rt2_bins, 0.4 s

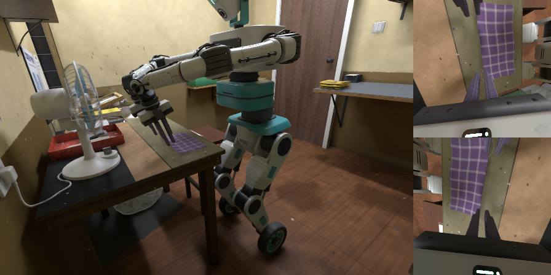R 451 -167 809, -30 0 -95, 95 1 -30, 14. L 450 -1 809, -30 0 -95, -95 -1 30, 14. Base. Camera 707 748 1134, -47 -80 -38, -85 53 -6

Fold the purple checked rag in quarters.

0 126 130 128 127 125 117 163 126 134 129 125 125 130 167 128 128 128
